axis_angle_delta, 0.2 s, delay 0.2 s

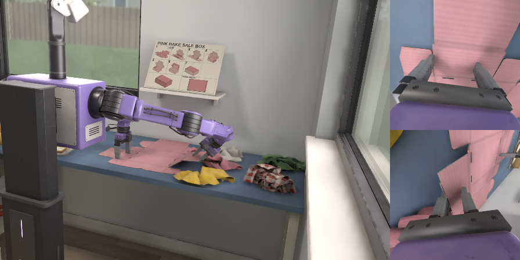R 531 -443 60, 16 66 -73, -5 74 67, 32. L 486 -34 15, 0 0 -100, 100 -1 0, 94. Base. Camera -1036 -934 629, 92 30 -25, 33 -94 7

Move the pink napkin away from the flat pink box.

right position: 0.3 -0.2 -0.7; rotation: 0.93 -0.19 -0.30 6.9; gripper: 0.9
left position: 0.1 -0.1 -1.6; rotation: -0.62 0.12 0.78 0.6
base: 0.0 0.0 0.0
